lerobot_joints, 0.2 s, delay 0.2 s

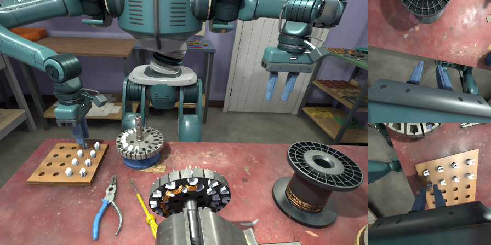R joints 71 55 -97 122 -112 77 -20, 350 -205 57, 0 0 -100, 100 1 0, 20. L joints 75 83 -73 128 -90 94 -136, 332 341 206, -1 1 -100, 0 -100 -1, 33. Torso joints 390. Base. Camera 844 77 432, -85 3 -53, 0 100 4
{"right_j1.pos": 70.8, "right_j2.pos": 55.0, "right_j3.pos": -96.8, "right_j4.pos": 121.9, "right_j5.pos": -112.0, "right_j6.pos": 77.1, "right_j7.pos": -20.3, "right_grip.pos": 18, "left_j1.pos": 75.4, "left_j2.pos": 83.0, "left_j3.pos": -72.7, "left_j4.pos": 127.8, "left_j5.pos": -89.6, "left_j6.pos": 94.1, "left_j7.pos": -135.6, "left_grip.pos": 30, "t1.pos": 390.3, "forward.pos": 0.0, "left.pos": 0.0, "turn_left.pos": 0.0}

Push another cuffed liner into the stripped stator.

{"right_j1.pos": 69.4, "right_j2.pos": 54.2, "right_j3.pos": -97.3, "right_j4.pos": 120.7, "right_j5.pos": -113.4, "right_j6.pos": 76.1, "right_j7.pos": -20.0, "right_grip.pos": 18, "left_j1.pos": 75.4, "left_j2.pos": 83.0, "left_j3.pos": -72.7, "left_j4.pos": 127.8, "left_j5.pos": -89.6, "left_j6.pos": 94.1, "left_j7.pos": -135.5, "left_grip.pos": 30, "t1.pos": 390.3, "forward.pos": -0.1, "left.pos": 0.1, "turn_left.pos": 0.0}
